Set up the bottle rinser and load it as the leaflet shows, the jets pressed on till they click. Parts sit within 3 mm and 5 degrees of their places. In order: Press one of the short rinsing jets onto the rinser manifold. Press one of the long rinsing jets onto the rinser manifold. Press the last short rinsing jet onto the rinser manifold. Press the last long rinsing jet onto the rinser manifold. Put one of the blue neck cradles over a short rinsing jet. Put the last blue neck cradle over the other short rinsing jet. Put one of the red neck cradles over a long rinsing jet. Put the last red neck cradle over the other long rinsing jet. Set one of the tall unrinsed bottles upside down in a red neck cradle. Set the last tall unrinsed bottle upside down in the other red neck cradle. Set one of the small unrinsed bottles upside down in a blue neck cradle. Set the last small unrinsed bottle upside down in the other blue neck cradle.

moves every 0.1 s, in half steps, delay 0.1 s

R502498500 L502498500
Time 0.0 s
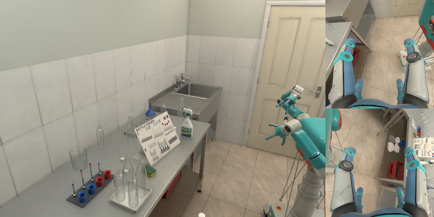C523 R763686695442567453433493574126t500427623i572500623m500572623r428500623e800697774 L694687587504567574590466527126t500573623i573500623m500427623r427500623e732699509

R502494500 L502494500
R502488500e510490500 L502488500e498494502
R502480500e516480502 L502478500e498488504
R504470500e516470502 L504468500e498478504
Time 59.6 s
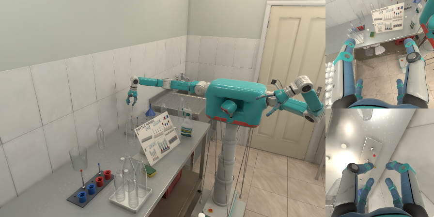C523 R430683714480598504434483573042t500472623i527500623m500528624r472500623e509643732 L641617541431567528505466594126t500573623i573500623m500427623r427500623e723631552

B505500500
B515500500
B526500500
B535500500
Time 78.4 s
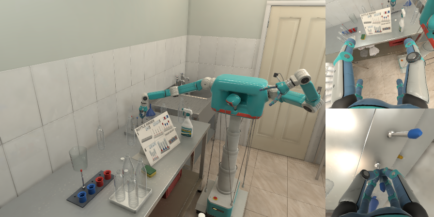C523 R450735754484599504433487573001t500495623i506500622m500509623r492500622e529670758 L661617579431567528504466594126t500573623i573500623m500427623r427500623e742631591

R504528502t498527476i466501467m497459457r539501458
R504532502t498528476i465501465m497458455r540501456
R504534502t500528474i463500460m500459457r538500461
hold
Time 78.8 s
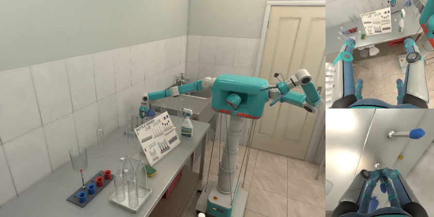C523 R450735754484599504433486573000t500496622i506500622m500510623r492500622e529670757 L662617579431567528504466594126t500573623i573500623m500427623r427500623e742631591

hold
R502524501t500526477i465500464m500460461r536500465
R501514503t500522484i470500474m500466472r531500475
R501506503t500516489i477500483m500472481r524500484
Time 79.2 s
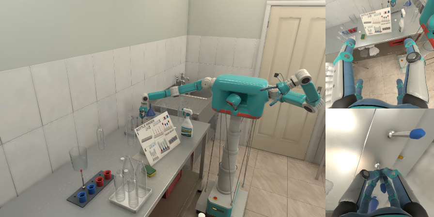C523 R450735754484599504433486573001t500496622i506500622m500510623r492500621e529670757 L662617579431567528504466594126t500573623i573500623m500427623r427500623e742631591

R499498502t500511493i484500490m500480488r517500490
R499494502t500509495i488500493m500483491r514500492
R499492502t500507496i491500495m500486493r512500494
R499488502t500506497i493500496m500489494r510500495
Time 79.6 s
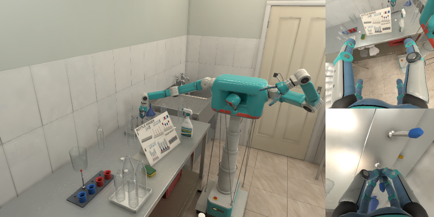C523 R450735754485599504433487573002t500494623i506500622m500510624r491500623e529670758 L661617579431567528504466594126t500573623i573500623m500427623r427500623e742631591

R500486500t500506497i494500497m500490495r509500496
Rt500505497i495500497m500492496r508500496
Rt500505497m500493496r508500496
Rt500505498i496500498m500493497r507500497
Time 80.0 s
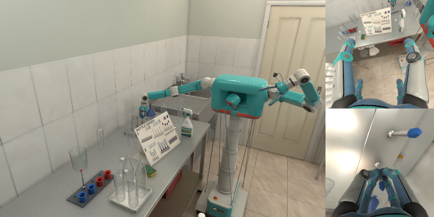C523 R450734754485599504433487573004t500493623i507500623m500510624r490500624e529670759 L661617579431567528504466594126t500573623i573500623m500427623r427500623e742631591

Rt500504498m500494497
R500488500t500503499i498500499m500495498r505500498
R499478502t500501499i499500500m500498499r502500499
R501462503t500499500i501500500m500501500r500500499
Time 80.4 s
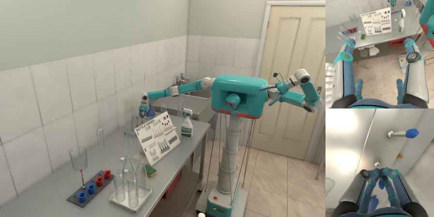C523 R450733754485599504433487573004t500493624i507500623m500511625r489500624e529669759 L661617579431567528504466594126t500573623i573500623m500427623r427500623e742631591

R501444503t500498499i502500500m500502500r499500499
R501432503t500497499i504500500m500504500r498500499e500468526
R501414503t500497499i504500499m500504499r497500499
R502402501t500489500i512500500m500510499r490500499
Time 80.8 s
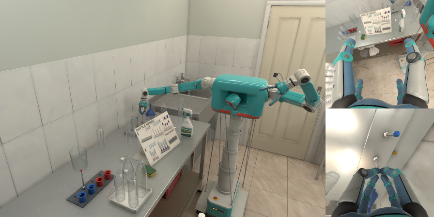C523 R449721754485599504433487573010t500490623i510500623m500513624r487500624e529665763 L661617579431567528504466594126t500573623i573500623m500427623r427500623e742631591

R502398501t500483500i517500500m500515499r485500499
R501398503r488500500
R501398503m500508500
R500402500m500503500
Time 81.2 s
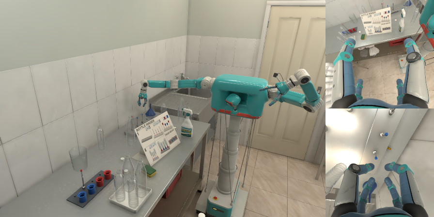C523 R450699754485599504433487573039t500474623i525500623m500526623r474500623e528655768 L661617579431567528504466594126t500573623i573500623m500427623r427500623e742631591

R500416500r499500500
R499436502
R501462503
hold
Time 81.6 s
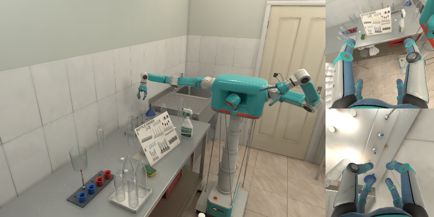C523 R450683754485599504433487573042t500472623i527500623m500528623r472500623e527646767 L661617579431567528504466594126t500573623i573500623m500427623r427500623e742631591

hold
hold
hold
hold
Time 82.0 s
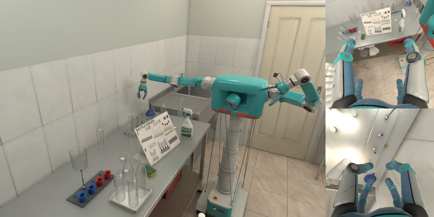C523 R450683754485599504433487573042t500472623i527500623m500528623r472500623e527645767 L661617579431567528504466594126t500573623i573500623m500427623r427500623e742631591

R499500502
hold
hold
hold
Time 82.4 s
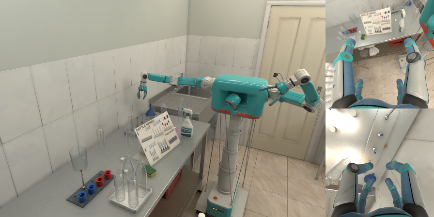C523 R450683754485599504433487573042t500472623i527500623m500528623r472500623e527646767 L661617579431567528504466594126t500573623i573500623m500427623r427500623e742631591

B501500500
B506500500
B513500500
R499498497500498500500 B520500500
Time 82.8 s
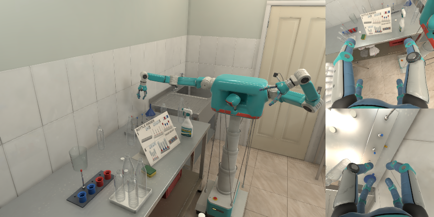C523 R449683753485599504433487573042t500472623i527500623m500528623r472500623e526646766 L660617578431567527504466594126t500573623i573500623m500427623r427500623e742631590

B527500500
R499498497500500500500 B534500500
B540500500
B545500500
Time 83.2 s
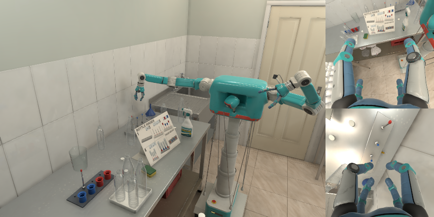C523 R443683741485599504433487573042t500472623i527500623m500528623r472500623e521646756 L655617566431567527504466594126t500573623i573500623m500427623r427500623e737631580

B551500500
B556500500
B562500500
B565500500
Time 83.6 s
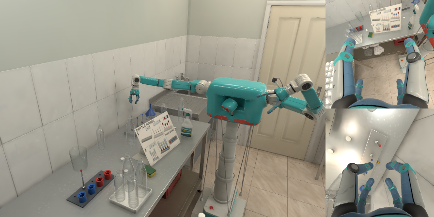C523 R433683721485599504433487573042t500472623i527500623m500528623r472500623e512646737 L644617546431567527504466594126t500573623i573500623m500427623r427500623e727631561

B567500500
B571500500
B573500500
B573500500
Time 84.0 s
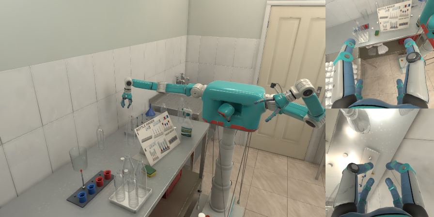C523 R420683695485599504433487573042t500472623i527500623m500528623r472500623e499646712 L631617520431567527504466594126t500573623i573500623m500427623r427500623e714631535

B573500499
R503498503 B574500499
B573500499
B571500499
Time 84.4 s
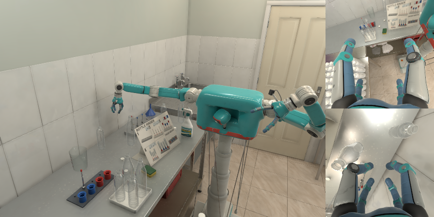C523 R405683667485599504433487573042t500472623i527500623m500528623r472500623e484646684 L617617492431567527504466594126t500573623i573500623m500427623r427500623e700631507

B568500499
B565500499
B562500499
B558500499
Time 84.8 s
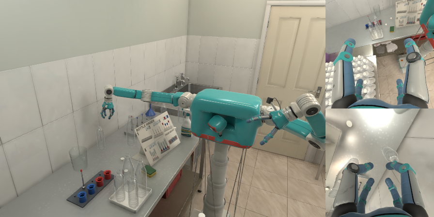C523 R392683641485599504433487573042t500472623i527500623m500528623r472500623e471646658 L603617466431567527504466594126t500573623i573500623m500427623r427500623e687631481

B552500499
B547500499
B541500499
B535499500
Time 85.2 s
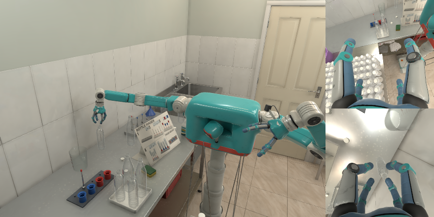C523 R382683622485599504433487573042t500472623i527500623m500528623r472500623e461646637 L593617446431567528504465594126t500573623i573500623m500427623r427500623e676631460

B529499500
B522499501
B515499502
B508499502
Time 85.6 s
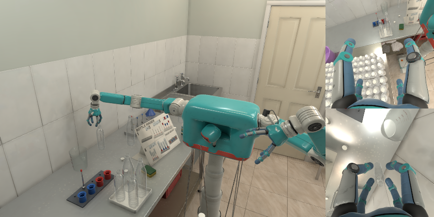C523 R378683613485599504433487573042t500472623i527500623m500528623r472500623e455646627 L588617436431567528505465594126t500573623i573500623m500427623r427500623e670631449

hold
hold
B500500500
R501498498500492500500
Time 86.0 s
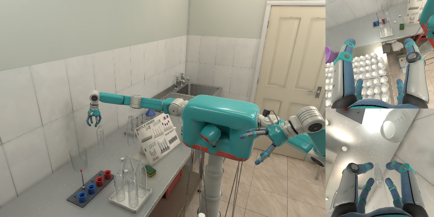C523 R377683612485599504433487573042t500472623i527500623m500528623r472500623e454646625 L587617435431567528504466594126t500573623i573500623m500427623r427500623e669631447

R499500491502484501500
R502502479503474503500
R503504468503466503500
R501506461505464504500
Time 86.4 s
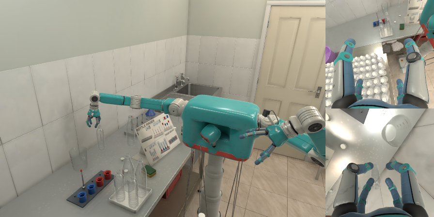C523 R377684609484599504426485565042t500472623i527500623m500528623r472500623e454646625 L587617435431567528504466594126t500573623i573500623m500427623r427500623e669631447

R500508454505462504500
R500510450505462504500
R502510449504462502500
R503510447504462502500
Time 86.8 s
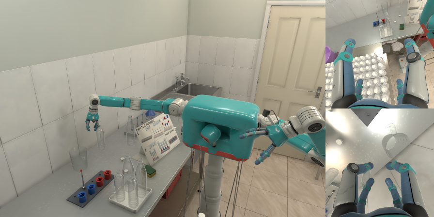C523 R377686598480598502410481539042t500472623i527500623m500528623r472500623e454648623 L587617435431567528504466594126t500573623i573500623m500427623r427500623e669631447

R501510446505462504500
R500510444504462506500
R500512444505462504500
R502512444505462504500
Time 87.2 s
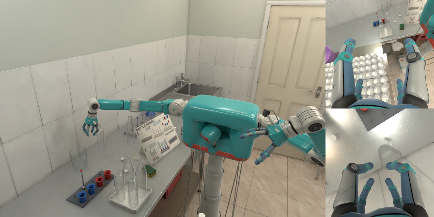C523 R377689586477597500403478511042t500472623i527500623m500528623r472500623e452650620 L587617435431567528504466594126t500573623i573500623m500427623r427500623e669631447

R503512442505462504500
R503512442505462504500
R500512444505462504500
R500514444505462504500
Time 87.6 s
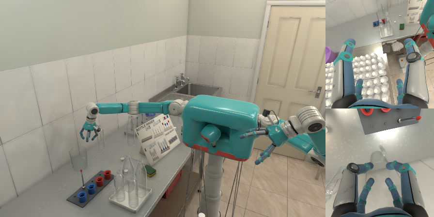C523 R377692573475597498405475482042t500472623i527500623m500528623r472500623e451653614 L587617435431567528504466594126t500573623i573500623m500427623r427500623e669631447

R501516442504462506500
R501514442504462506500
R500514444504462506500
R502516444505464504500
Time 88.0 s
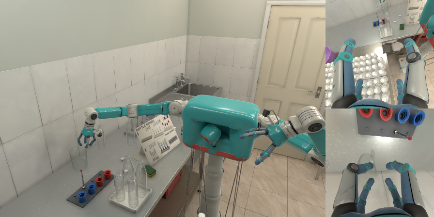C523 R377696561473596494415473456042t500472623i527500623m500528623r472500623e449655608 L587617435431567528504466594126t500573623i573500623m500427623r427500623e669631447

R502518444507464505500
R502518444506462507500
R501518446504462506500
R501518446504462506500
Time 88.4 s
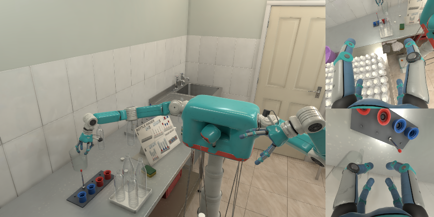C523 R377700549471595491431473433042t500472623i527500623m500528623r472500623e448658600 L587617435431567528504466594126t500573623i573500623m500427623r427500623e669631447

R501520446506462507500
R502522449505464509500
R503522453505464509500
R500526459506464507500
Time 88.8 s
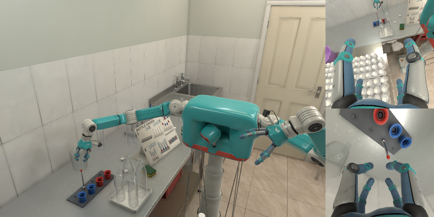C523 R377705537469594487453473416042t500472623i527500623m500528623r472500623e448661592 L587617435431567528504466594126t500573623i573500623m500427623r427500623e669631447

R500526465504466506500
R501524477502472505500
R502520490502480505500
R501510498501490503500
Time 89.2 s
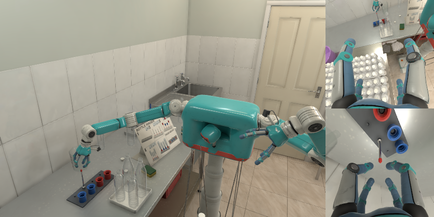C523 R377711530469593483475475407042t500472623i527500623m500528623r472500623e448663587 L587617435431567528504466594126t500573623i573500623m500427623r427500623e669631447

hold
R502496501
hold
hold
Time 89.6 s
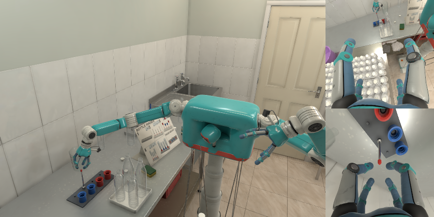C523 R377712530469593482478475406042t500472623i527500623m500528623r472500623e449664586 L587617435431567528504466594126t500573623i573500623m500427623r427500623e669631447

hold
hold
hold
R501496503
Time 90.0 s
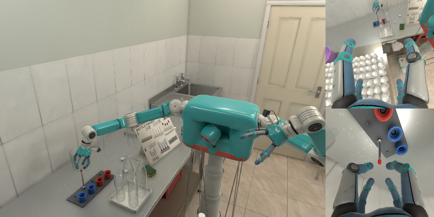C523 R377712530469593482478475406042t500472623i527500623m500528623r472500623e449664586 L587617435431567528504466594126t500573623i573500623m500427623r427500623e669631447

hold
hold
hold
R501520503t500508500i492500500m500491500r508500500
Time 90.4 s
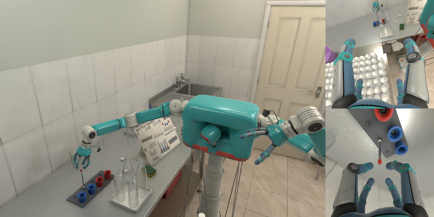C523 R377712530469593482478475406042t500472623i527500623m500528623r472500623e449664587 L587617435431567528504466594126t500573623i573500623m500427623r427500623e669631447

R503544503t500512500i489500500m500487500r512500500
R505562504501500498500t500509500i491500500m500491500r509500500
R503566503t500504498i494500498m500493497r507500497
R502562501t500503500i497500500m500497500r504500500
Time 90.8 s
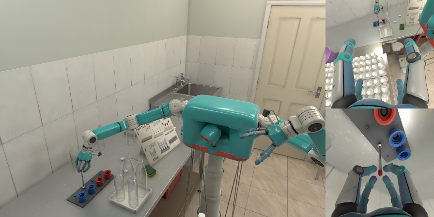C523 R378720531469594483478475406023t500482623i519500623m500518624r481500624e450667586 L587617435431567528504466594126t500573623i573500623m500427623r427500623e669631447

R502550501t500502499i497500499m500496499r503500499
R502526501t500505498i493500497m500492497r507500497
Rt500501500i499500500m500499500r501500500
Rt500502499i496500498m500496498r504500498
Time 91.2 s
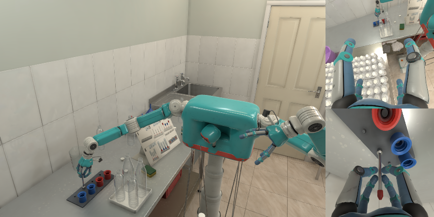C523 R378731531469594483477475406012t500486621i513500621m500512621r487500621e452671582 L587617435431567528504466594126t500573623i573500623m500427623r427500623e669631447

Rt500498501i502500501m500501501r498500501
Rt500502499i496500498m500496498r504500498
Rt500499501i502500501m500501501r499500501
Rt500503499i497500499m500496498r504500499
